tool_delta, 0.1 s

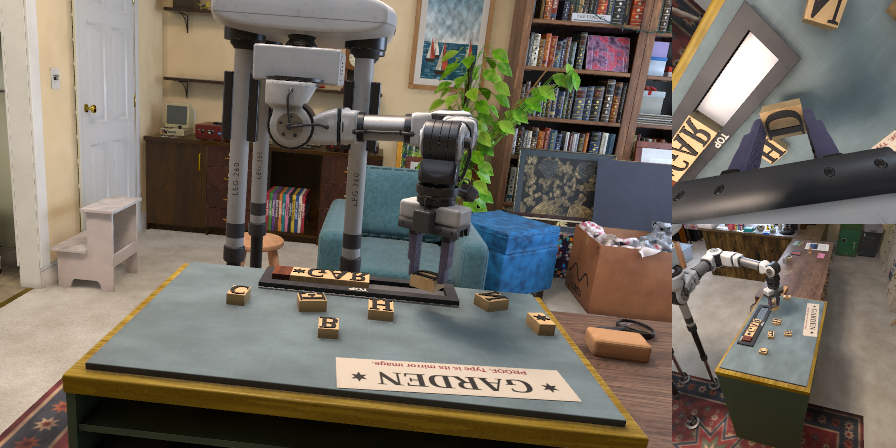R 182 300 890, 1 100 -1, 78 -2 -63, 45. Base. Camera 1137, 2 25 97, 100 -8 0

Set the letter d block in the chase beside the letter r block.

R507455499501499548495 B500500500
